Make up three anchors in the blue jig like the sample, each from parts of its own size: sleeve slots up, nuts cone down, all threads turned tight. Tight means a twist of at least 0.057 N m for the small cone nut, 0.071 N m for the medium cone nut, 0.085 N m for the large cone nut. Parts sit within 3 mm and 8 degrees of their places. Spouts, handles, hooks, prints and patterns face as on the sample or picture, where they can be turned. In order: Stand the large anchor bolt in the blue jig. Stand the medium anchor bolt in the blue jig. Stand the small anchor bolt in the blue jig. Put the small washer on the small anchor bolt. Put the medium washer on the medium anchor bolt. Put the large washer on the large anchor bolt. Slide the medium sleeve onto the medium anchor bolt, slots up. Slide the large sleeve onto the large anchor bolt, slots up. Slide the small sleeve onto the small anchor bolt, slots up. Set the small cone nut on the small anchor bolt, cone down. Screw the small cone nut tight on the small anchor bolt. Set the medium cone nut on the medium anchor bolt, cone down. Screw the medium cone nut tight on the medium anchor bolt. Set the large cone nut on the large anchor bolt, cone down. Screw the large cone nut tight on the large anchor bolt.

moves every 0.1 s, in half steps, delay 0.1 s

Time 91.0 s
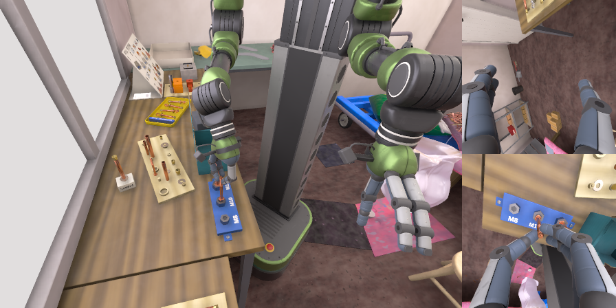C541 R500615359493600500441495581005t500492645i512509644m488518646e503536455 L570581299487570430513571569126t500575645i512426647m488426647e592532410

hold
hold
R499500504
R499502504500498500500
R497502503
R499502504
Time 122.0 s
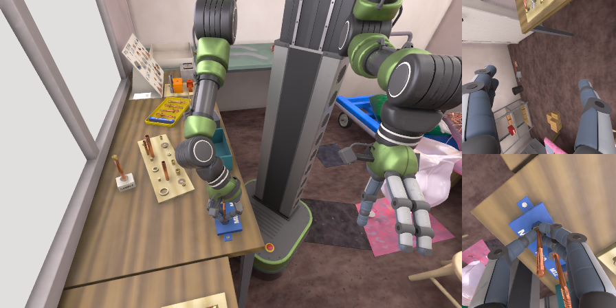C541 R502637342500600500403500525005t500488645i512509647m488510646e496526412 L570581299487571430513571569126t500575645i512426647m488426647e592532411

Rt500489500i500513500
Rt500493500i500509500
hold
hold
Rm500501500
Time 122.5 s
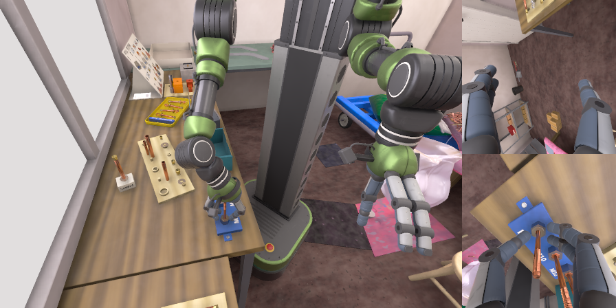C541 R502637342500600500403500525027t500477645i512521646m488521646e496526412 L570580299487570430513571569126t500575645i512426647m488426647e592532411

hold
R499496502
R499484502
R499468502
R501438504
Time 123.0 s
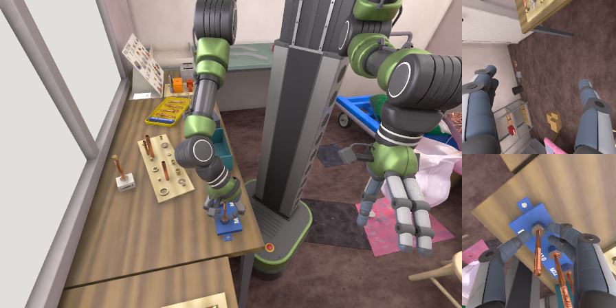C541 R501635342500600500403500525027t500477645i512521647m488521646e496527414 L570581299487571430513571569126t500575645i512426647m488426647e592532411

R501410504
R500390506
R496388507500498500500
R480412515499492497500
R462446525499484496500
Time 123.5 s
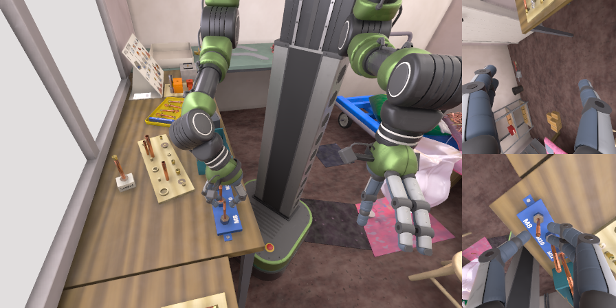C541 R501617343500600499403500524027t500477645i512521646m488521646e498532427 L570580299487570430513571569126t500575645i512426647m488426647e592532411

R438482541500472494500
R417506553501462492500
R403520563501454492500
R396526566499450489500
R393530570501450492500
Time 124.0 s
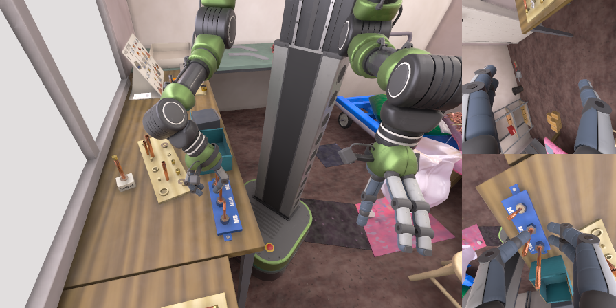C541 R486617352505600500400505500027t500477645i512522646m488521646e493532428 L570581299487571430513571569126t500575645i512426647m488426647e592532411

R392534572501448492500
R394538572501448496500
R398540573501448498500
R408544573501448503500
R422544575501448504500
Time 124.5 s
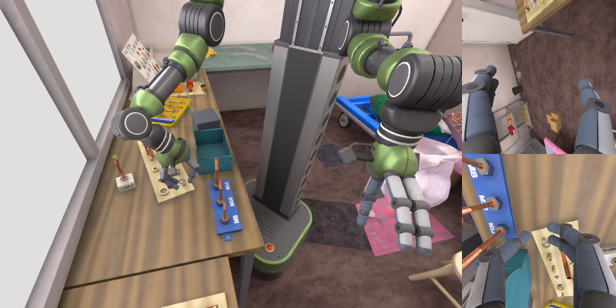C541 R466625365509600502406509467027t500477645i512522646m488521646e483529423 L570580299487570430513571569126t500575645i512426647m488426647e592532411

R451542572497448508500
R478540573497448509500
R503536568494450511500
R515534562494456511500
R518532546496466507500
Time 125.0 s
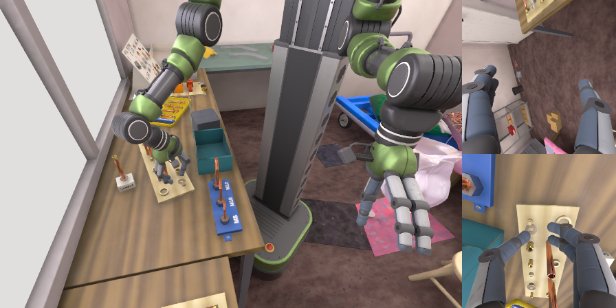C541 R460632378503600501422503437027t500477645i512522647m488521646e485530428 L570580299487570430513571569126t500575645i512426647m488426647e592532411

R515532532496478505500
hold
R503514509499494502500
hold
hold
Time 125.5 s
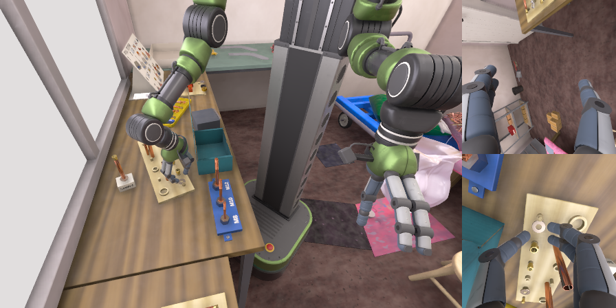C541 R461637382500600500429500430027t500477645i512522647m488521646e487531430 L569581299487571430513571569126t500575645i512426647m488426647e592532410

hold
hold
R502502501
R502506501
R502510501
R502514501
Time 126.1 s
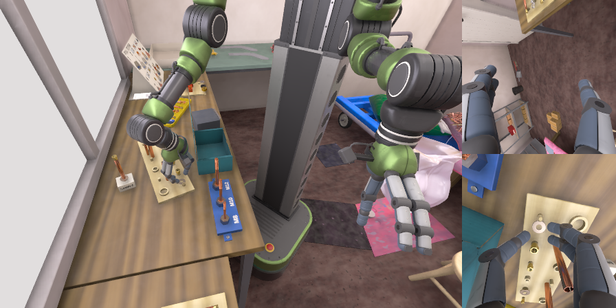C541 R462637382500600500429500430027t500477645i512522647m488521646e486531429 L570580299487570430513571569126t500575645i512426647m488426647e592532411

R502514501
R502516501
R502516501
R502516501
R500514500
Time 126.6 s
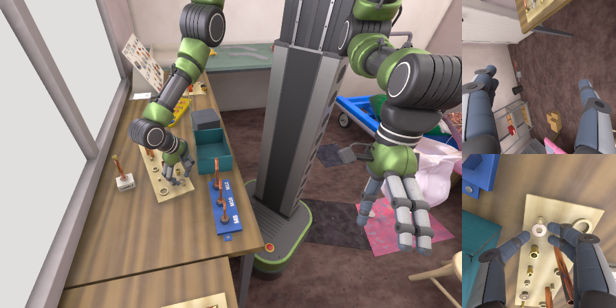C541 R462641382500600500429500430027t500477645i512522647m488521646e485530426 L570580299487570430513571569126t500575645i512426647m488426647e592532411

hold
R501506503
R501498503
Rt500501500
hold
